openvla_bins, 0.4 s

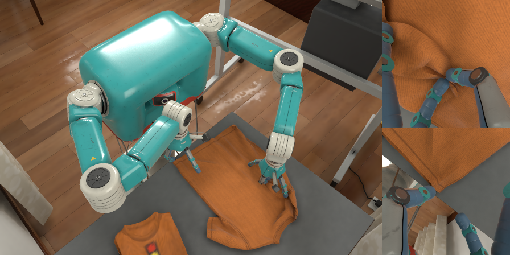R -41 89 1133, 0 58 81, -74 54 -39, 40, tips 0 -26 123, 95 0 110, 0 27 123, -95 0 110. L 263 179 1159, 0 59 80, -75 54 -39, 0, tips 0 9 122, 80 0 120, 0 -4 119, -79 0 120. Base. Camera 1841, 0 -59 -81

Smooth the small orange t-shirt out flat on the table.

128 128 128 128 128 128 80 128 128 128 128 128 128 128 128 128 128 128 128 128 127 127 128 128 128 0 128 127 127 126 128 129 128 129 128 129 128 128 128 128 128
